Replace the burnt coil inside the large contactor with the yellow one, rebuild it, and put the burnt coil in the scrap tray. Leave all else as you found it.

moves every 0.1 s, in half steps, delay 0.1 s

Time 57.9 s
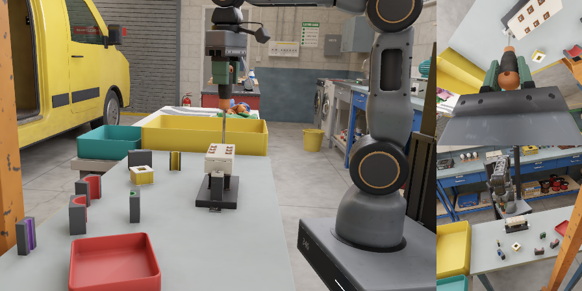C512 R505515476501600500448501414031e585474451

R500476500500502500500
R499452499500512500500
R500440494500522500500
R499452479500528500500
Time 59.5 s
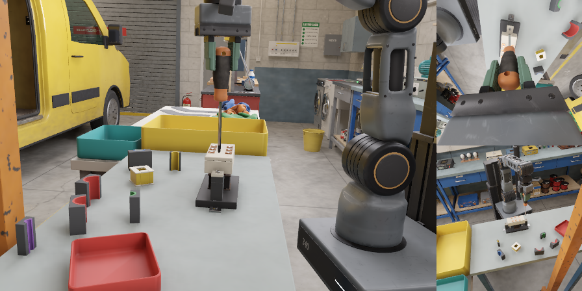C512 R503507436501600500403501477031e584474449

R500534500500516500500
R500518500500528500500
R500506500500548500500
R500500500500576500500
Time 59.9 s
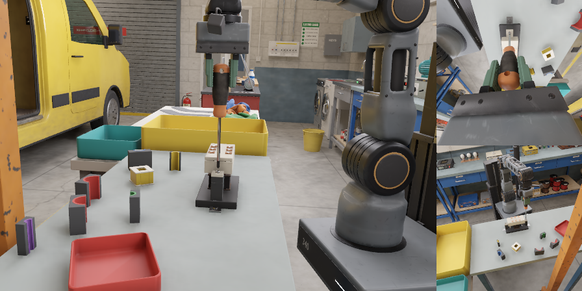C512 R503514436500600499400500496031e585474450

R500498500500598500500
R500498500501608499500
R500498500501610499500
R499500501500608500500
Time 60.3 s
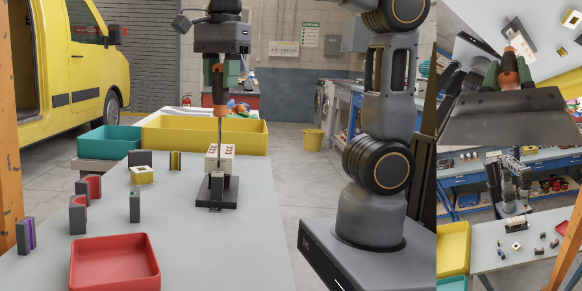C512 R503514436500600499422501562031e586474450

R500500500500610500500
R500500500500610500500
R500500500501610499500
R501500501501610499500
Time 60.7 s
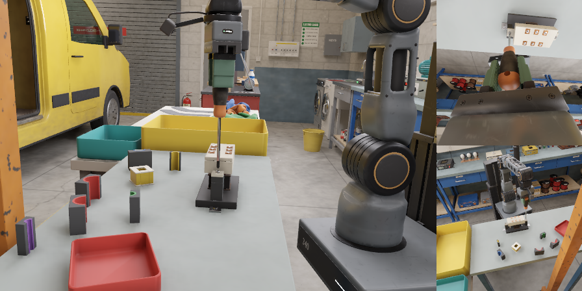C512 R502514436500600499500501600031e586474450

R500498500501610501500
R500498500501610501500
R500500500500610500500
R500500500500610500500
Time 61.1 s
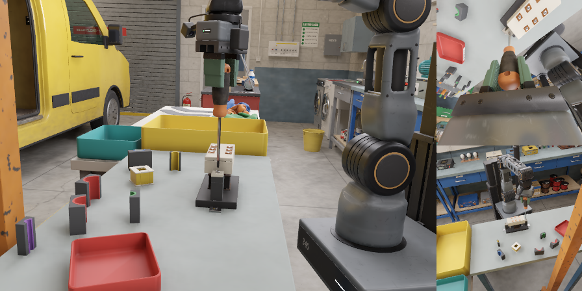C512 R503514436499600500565501576031e586474450

R500500500501612499500
R500498500501610499500
R499500501500610500500
R500500500501610501500
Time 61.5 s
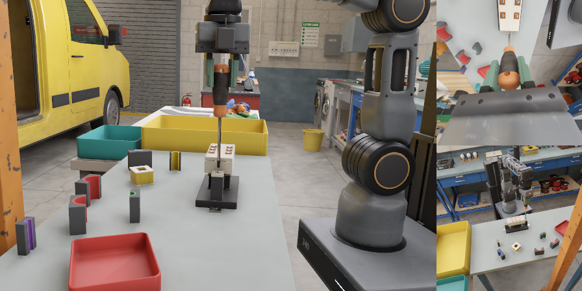C512 R502514436500600501600500505031e586474450

R500500500501610501500
R500498500500610500500
R501498501500608500500
R500500500501588499500
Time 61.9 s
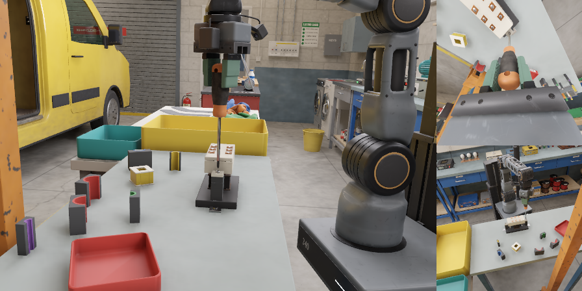C512 R502514436500600500573500431031e586474450

R500500500501564499500
R500500500500534500500
R500500500500512500500
hold
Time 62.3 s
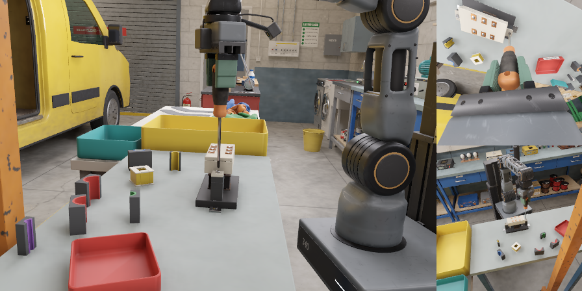C512 R503514436500600501541500409031e585474450

R500498500500500500500
hold
R500500500
R497504500
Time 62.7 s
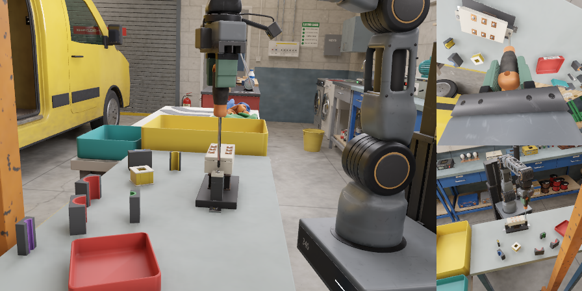C512 R503514436500600501540500408031e585474450

R497512500
R500518500
R500514500
hold
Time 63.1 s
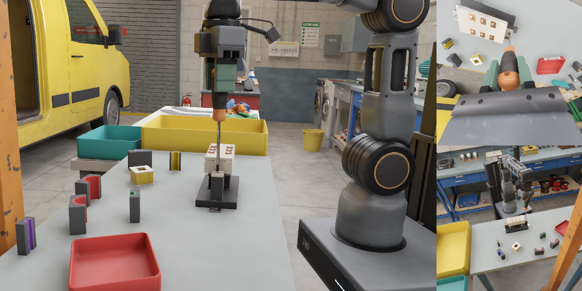C512 R502516436500600500540500409031e585474450

hold
R500508500500478500500
R500508500500450500500
R499506499500420500500
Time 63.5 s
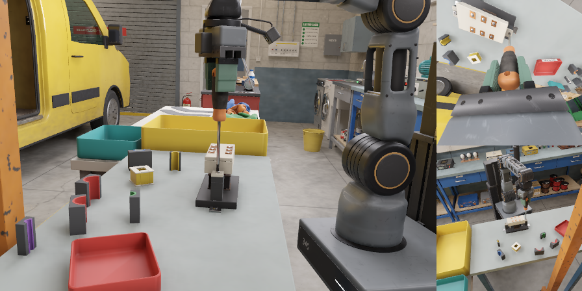C512 R502516436500600500550500413031e585474450

R499506499500400500500
R500506500500390500500
R499506501500386500500
R499506501500386500500
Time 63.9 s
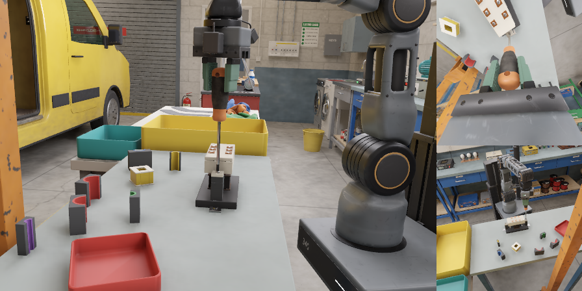C512 R502516436499600501595501468031e586474450

R499506501500386500500
R500504500500386500500
R500504500500386500500
R500504500500386500500
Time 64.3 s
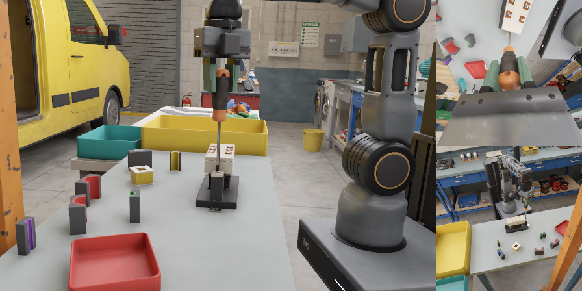C512 R502516436499600500587501549031e586474450

R499504501500386500500
R497504500500388500500
R497504500500388500500
R500504500499386501500
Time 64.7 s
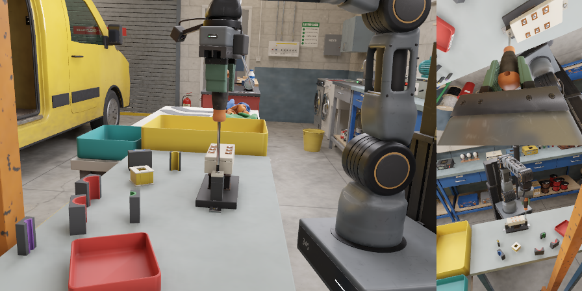C512 R502516436499600500523501597031e586474450

R500504500499386501500
R499504499500386500500
R499504499500386500500
R500504500499386499500
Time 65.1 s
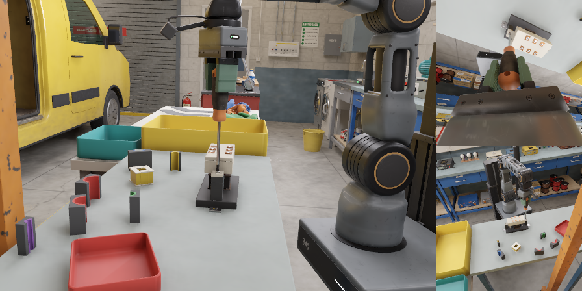C512 R502516436500600500436500577031e586474450

R500504500497386500500
R500504500499386499500
R500504500500386500500
R500504500500386500500
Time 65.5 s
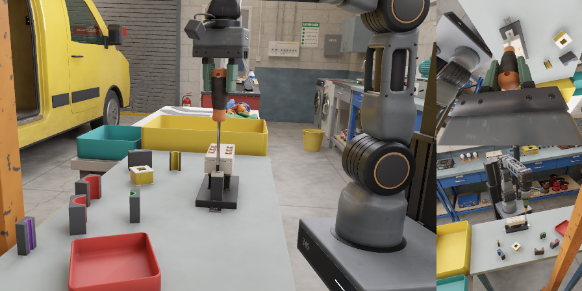C512 R502516436501600499401501515031e585474450

R500504500499386499500
R500504500499386499500
R500504500500386500500
R500504500500386500500
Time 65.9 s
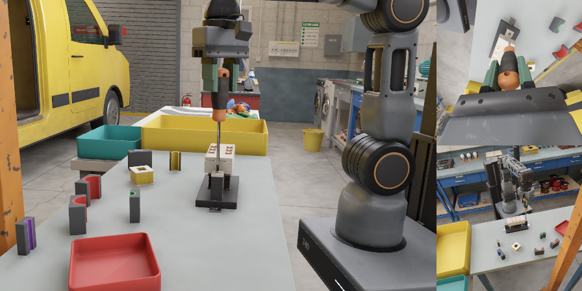C512 R502516436501600500422501438031e585474449

R500504500499388499500
R500504500499408499500
R500504500500432500500
R500504500500464500500
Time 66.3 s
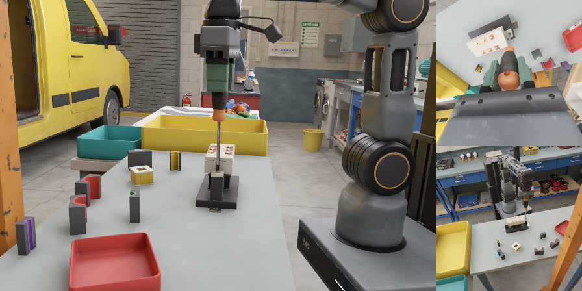C512 R502516436500600501487501401031e585474449

hold
hold
R500494500
R500484500500506500500
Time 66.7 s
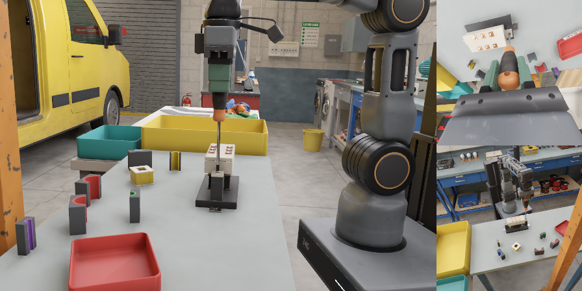C512 R502516436500600501493501400031e585474449

R500484500500536500500
R500494500500572500500
R500500500501598499500
R500500500501608499500
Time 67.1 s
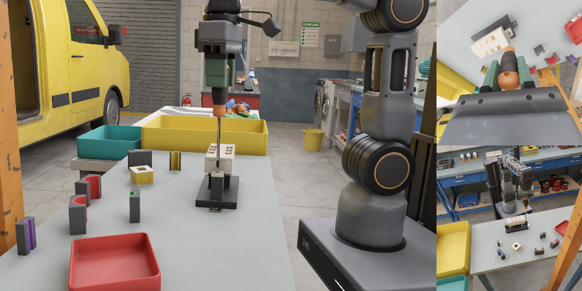C512 R502514436501600500458501409031e585474449

R500498500500610500500
R500500500500612500500
R500500500501612499500
R500500500501612499500
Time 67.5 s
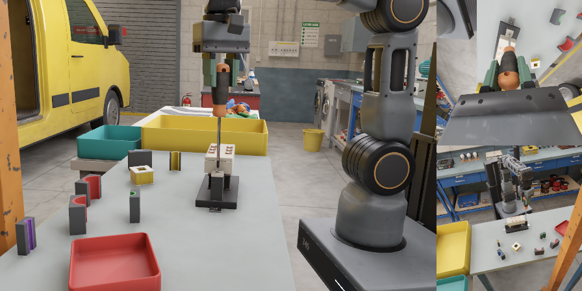C512 R502514436501600499405501468031e585474449

R500500500503612500500
R500500500501614501500
R500498500500612500500
R500498500500612500500
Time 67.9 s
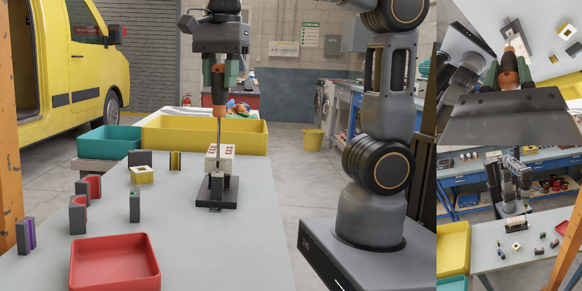C512 R502514436500600499412501548031e585474449

R500500500501612499500
R500500500501614499500
R499500501500614500500
R499498501501612501500
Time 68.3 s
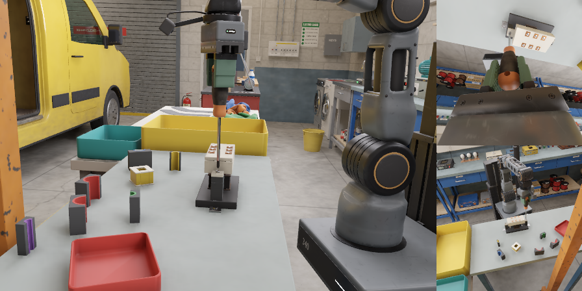C512 R502514436500600499486501599031e585474450

R500498500501612501500
R500500500500612500500
R500500500500614500500
R500500500501612499500
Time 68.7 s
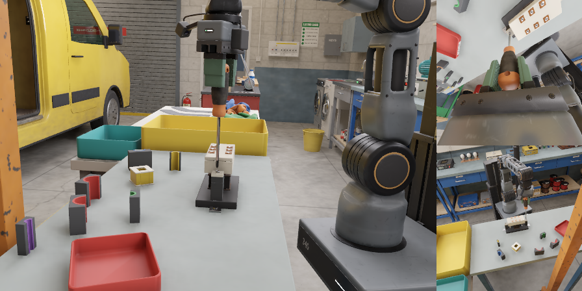C512 R502514436499600500564501577031e586474450

R500500500501612499500
R500500500500610500500
R500498500501604501500
R500498500501592501500
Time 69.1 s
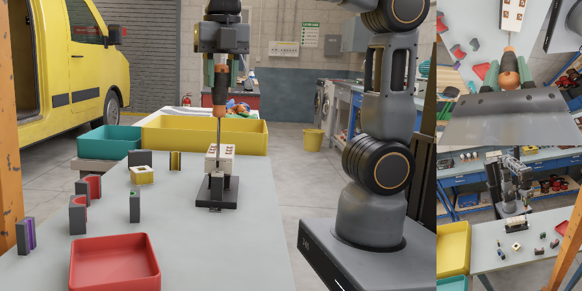C512 R502514436499600501600501508031e585474450

R500500500500556500500
R500500500500522500500
hold
hold
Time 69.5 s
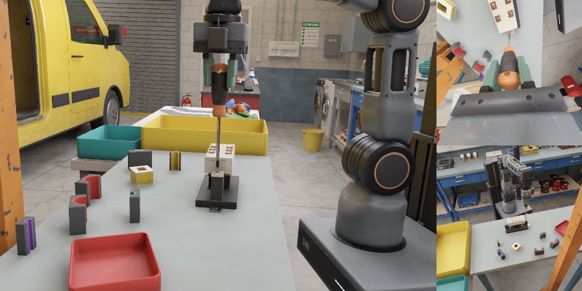C512 R502514436499600501598501483031e585474450

R501510501
R501520501499494499500
R501516501499462499500
R499506501500426500500
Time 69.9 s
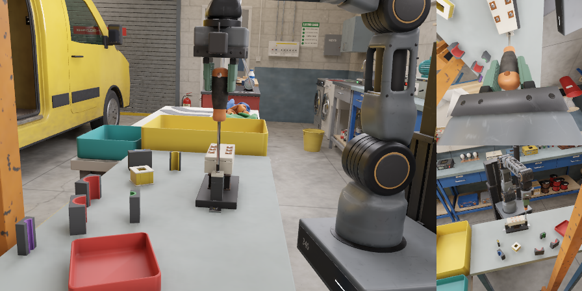C512 R502516436500600500599501487031e586474450

R500506500500402500500
R497506500500392500500
R500506500500386500500
R497506500500386500500
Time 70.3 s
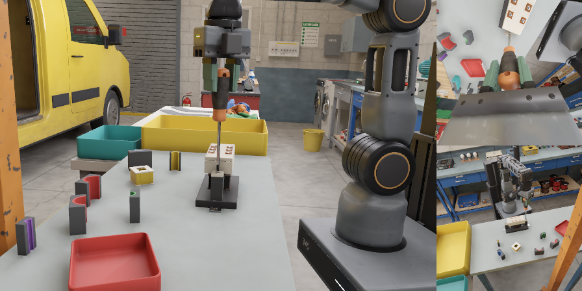C512 R502516436499600500577501564031e586474450

R500506500500386500500
R499506499500386500500
R500506500500386500500
R499506501500386500500
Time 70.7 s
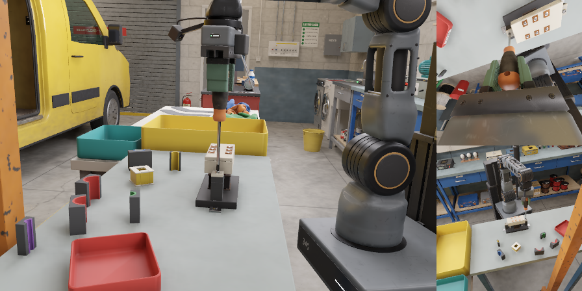C512 R502516436499600500516500599031e586474450

R499506501499386499500
R499506499500384500500
R499506499500386500500
R500506500500386500500
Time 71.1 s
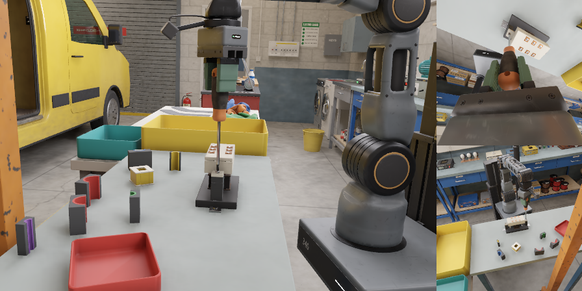C512 R502516436500600499438500578031e586474450

R500506500500386500500
R500506500500386500500
R500506500500386500500
R499506501499386499500
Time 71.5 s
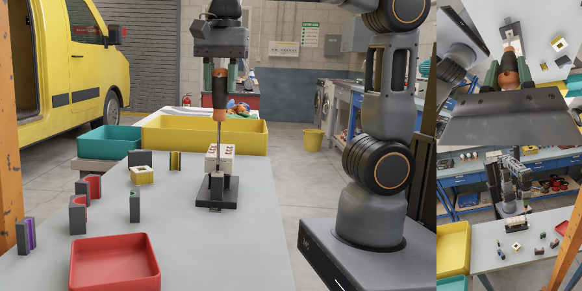C512 R502516436500600500400500508031e586474450

R499506501500386500500
R500506500500386500500
R500506500500386500500
R500506500500386500500
